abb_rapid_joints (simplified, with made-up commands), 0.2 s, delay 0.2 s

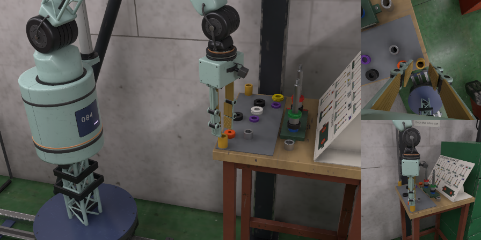R joints 0 37 113 1 30 11, 731 -2 944, 1 1 -100, -22 -98 -1, 48. Torso joints 144. Base. Camera 1267 -1086 1653, -47 73 -49, 86 51 -5
MoveAbsJ [0.4,36.7,113.1,1.0,29.9,11.3], v10, fine, tool0;
g_MoveTo 48.1;
Set_torso [144.2];
Set_base [0.0,0.0,0.0];

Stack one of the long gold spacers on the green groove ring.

MoveAbsJ [0.1,37.8,113.0,-0.1,29.4,12.5], v80, fine, tool0;
